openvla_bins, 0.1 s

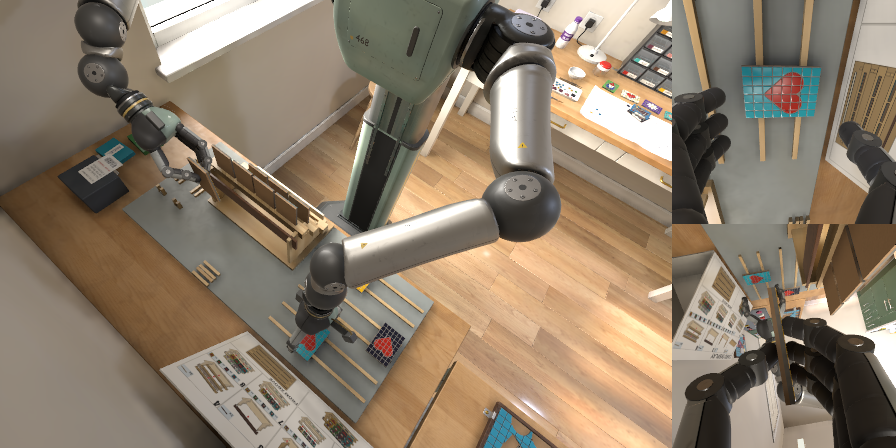R -286 -107 689, 61 71 35, 62 -70 35, 1, tips 0 -12 143, 23 6 146, 0 7 146, -23 8 145. L -60 243 767, -18 57 80, -63 56 -54, 95, tips 0 57 145, 23 -56 146, 0 -56 147, -23 -55 147. Base. Camera 1742, 11 -50 -86

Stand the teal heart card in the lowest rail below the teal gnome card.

128 112 136 121 120 130 0 128 128 128 128 128 128 128 128 128 128 128 128 128 133 133 133 130 125 194 128 128 128 128 128 128 128 128 128 128 128 128 128 128 128
